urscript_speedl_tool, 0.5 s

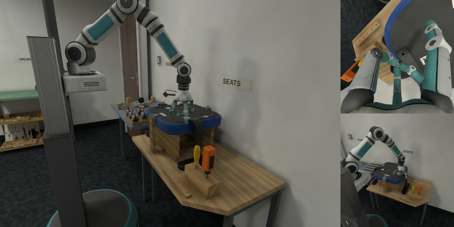R 69 318 986, -1 100 2, 89 0 46, 6, tips 0 -10 132, 89 -29 145, 7 10 132, -6 9 132, -91 -29 145. Base. Camera 608, 0 30 96, 100 -1 0

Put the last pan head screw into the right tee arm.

speedl(in_tool([0.024, 0.014, 0.030, 0.00, 0.00, 0.00]), a=5)
rq_move(255)
set_thumb([0.000, 0.000, 0.000])
set_index([0.000, 0.000, 0.000])
set_middle([0.000, 0.000, 0.000])
set_ring([0.000, 0.000, 0.000])
set_little([0.000, 0.000, 0.000])
set_base([0.000, 0.000, 0.000])
